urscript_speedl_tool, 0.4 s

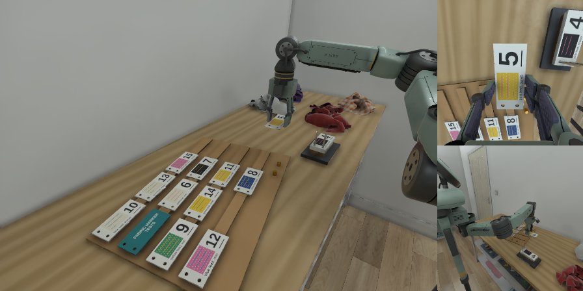R 219 342 806, 0 100 1, 84 1 -55, 55. Base. Camera 479, 0 49 87, 100 0 0

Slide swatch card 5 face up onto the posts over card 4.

speedl(in_tool([0.115, 0.200, -0.017, 0.02, -0.02, 0.11]), a=5)
rq_move(156)
set_base([0.000, 0.000, 0.000])
